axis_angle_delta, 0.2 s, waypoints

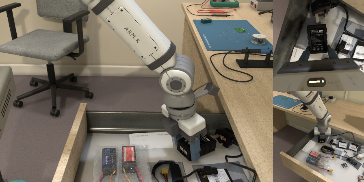R 184 667 22, -7 20 -98, 94 33 0, 57. Camera 749 425 522, -86 17 -49, 19 98 0

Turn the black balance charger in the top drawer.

position: 0.0 -0.2 0.1; rotation: -0.01 0.00 1.00 9.3; gripper: 5.2
